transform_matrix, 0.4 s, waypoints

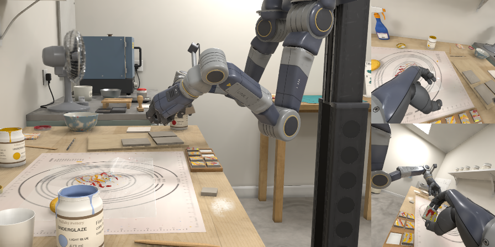R 414 29 1020, -11 69 -72, 22 72 66, 33, tips 15 22 124, 23 70 125, 6 70 125, -10 42 56, -22 41 51. L 482 242 1025, -3 -74 -67, -99 -9 14, 50, tips 15 -15 124, 24 -79 125, 7 -79 125, -10 -40 66, -22 -39 59. Base. Camera 486 1407 1206, -5 -98 -17, -100 5 0
right matrix: -0.970 0.220 -0.106 0.414 0.089 0.723 0.686 0.029 0.227 0.655 -0.720 1.020; gripper: 0.033; thumb: 0.015 0.022 0.124; index: 0.023 0.070 0.125; middle: 0.006 0.070 0.125; ring: -0.010 0.042 0.056; little: -0.022 0.041 0.051
left matrix: 0.164 -0.986 -0.029 0.482 -0.669 -0.089 -0.738 0.242 0.725 0.140 -0.674 1.025; gripper: 0.050; thumb: 0.015 -0.015 0.124; index: 0.024 -0.079 0.125; middle: 0.007 -0.079 0.125; ring: -0.010 -0.040 0.066; little: -0.022 -0.039 0.059
base: 0.000 0.000 0.000

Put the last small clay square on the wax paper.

right matrix: -0.995 0.070 -0.075 0.380 0.042 0.946 0.323 0.059 0.093 0.318 -0.944 0.979; gripper: 0.019; thumb: 0.016 0.037 0.120; index: 0.023 0.063 0.123; middle: 0.006 0.063 0.123; ring: -0.010 0.042 0.057; little: -0.021 0.041 0.051
left matrix: -0.009 -1.000 -0.001 0.453 -0.915 0.009 -0.403 0.342 0.403 -0.003 -0.915 0.983; gripper: 0.049; little: -0.021 -0.039 0.059
